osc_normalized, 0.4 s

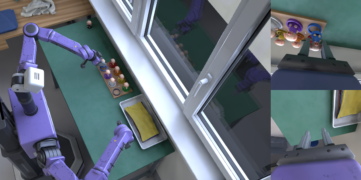R 469 -289 872, 14 2 -99, 99 10 14, 40. L 549 324 817, 57 6 -82, -10 100 1, 39. Base. Camera 167 -734 2410, 28 42 -86, 92 -38 11

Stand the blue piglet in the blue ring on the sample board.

[0.000, 0.000, 0.000, 0.000, 0.000, 0.000, 0.15, 0.011, -0.033, -0.043, 0.000, 0.000, 0.000, 0.26, 0.000, 0.000, 0.000]
